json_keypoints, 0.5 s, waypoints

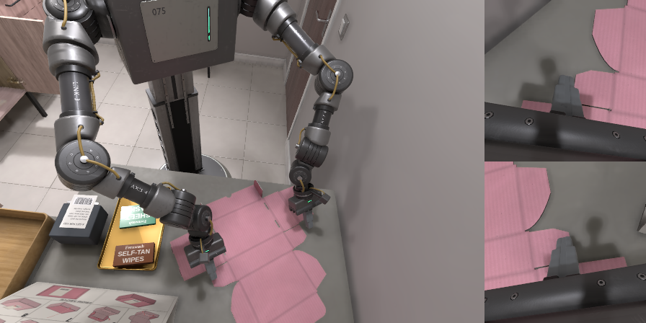R 680 -171 36, 61 -4 -79, -3 -100 2, 0. L 690 204 35, 62 0 -79, -3 -100 -2, 0. Base. Camera 832 -240 874, -47 35 -81, 49 87 9
{"right": {"points": [606.9, -166.4, 131.1, 680.8, -161.0, 36.2, 680.2, -181.0, 36.6]}, "left": {"points": [616.2, 204.4, 129.8, 689.7, 194.3, 35.0, 690.3, 214.3, 35.4]}, "base": [0.0, 0.0, 0.000]}

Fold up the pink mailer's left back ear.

{"right": {"points": [606.0, -164.8, 114.0, 679.9, -159.3, 19.1, 679.3, -179.3, 19.6]}, "left": {"points": [615.0, 203.9, 115.2, 688.5, 193.9, 20.3, 689.1, 213.9, 20.7]}}
